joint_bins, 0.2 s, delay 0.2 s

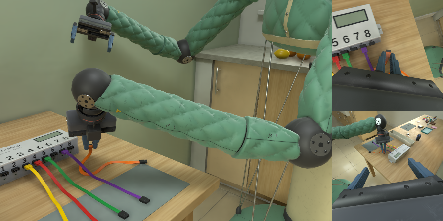R joints 30 31 -24 103 -91 72 -64, 785 -121 270, 14 87 -47, 97 -2 25, 110. L joints 23 17 -14 90 50 -95 118, 803 184 47, 7 -50 -86, -99 -14 0, 13. Torso joints 802. Camera 786 938 402, -23 -92 -33, -97 23 2

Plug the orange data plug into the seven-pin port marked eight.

128 128 128 128 128 128 128 255 125 124 133 131 115 136 149 0 128
